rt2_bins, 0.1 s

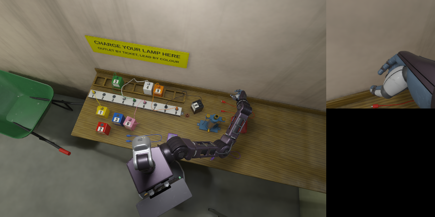R 234 -703 291, 64 8 -76, 24 -97 10, 17, tips 13 19 105, 13 60 105, 5 36 62, -8 34 55, -18 33 50. Base. Camera -41 -46 1387, 34 -16 -93, -46 -89 -1

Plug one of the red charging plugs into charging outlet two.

0 128 128 128 128 128 128 202 128 128 128 128 128 128 128 128 128 128 128 128 128 128 128 120 110 128
